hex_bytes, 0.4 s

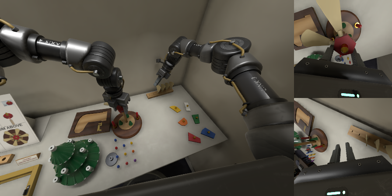R 65 449 551, -47 87 -14, 48 39 78, 18. L -138 424 303, 0 100 0, 95 0 -30, 51. Base. Camera 607, 0 74 68, 100 0 0

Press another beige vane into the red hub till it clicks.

7C0A2080E49C6E7814D6E8048028008038027C49F0800800800
